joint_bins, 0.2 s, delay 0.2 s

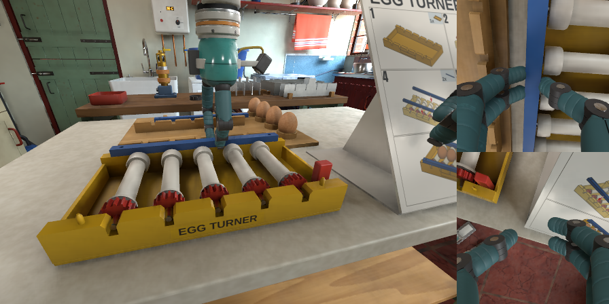R joints 102 70 -70 135 -103 74 -57, 428 -99 122, 32 23 -92, 83 -54 16, 32, tips 0 -25 145, 12 24 147, -12 24 146. L joints 110 65 -90 112 -87 76 -73, 467 166 55, 3 3 -100, -81 -59 -4, 10, tips 0 14 144, 12 -13 146, -12 -13 146. Torso joints 424. Base. Head 22 25. Camera 187 35 170, 84 34 -42, 38 -93 0

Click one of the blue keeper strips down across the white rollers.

128 128 128 128 128 128 128 65 128 128 128 128 128 128 128 128 128 128 128 128 128 128 128 128 1 128 128 128 128 128 128 128 128 128 128 128 128 128 128 128
